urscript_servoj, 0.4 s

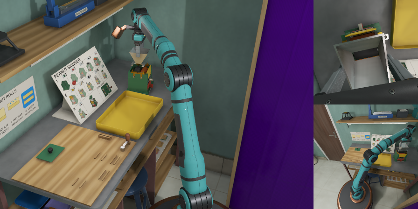R joints -24 23 59 0 99 -56, 797 335 248, 0 0 -100, -99 16 0, 81. Base. Camera -1182 163 1146, 84 3 -54, 5 -100 2
servoj([-0.4275, 0.3935, 1.0285, -0.0002, 1.7195, -0.9833])
rq_move(67)
set_base([0.000, 0.000, 0.0000])

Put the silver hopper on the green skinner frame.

servoj([-0.4250, 0.3911, 1.0645, -0.0014, 1.6848, -0.9859])
rq_move(89)
